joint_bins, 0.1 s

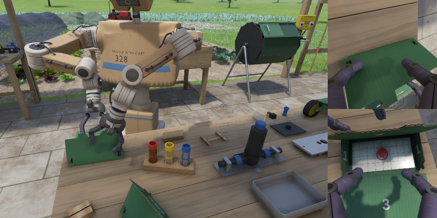R joints 84 18 -104 118 -69 -47 -101, 402 -90 59, 52 21 -83, 29 -95 -6, 70, tips 0 -43 145, 0 43 146. L joints 100 -2 -126 69 -32 18 -80, 482 -17 72, 12 -40 -91, 26 -87 42, 70, tips 0 43 145, 0 -43 146. Torso joints 495. Base. Camera 1040 313 553, -87 -15 -46, -17 99 1

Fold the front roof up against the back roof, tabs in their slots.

125 141 132 139 136 135 140 141 128 128 128 128 128 128 125 122 124 116 129 138 121 141 128 128 128 128 128 128 128 128 128 128
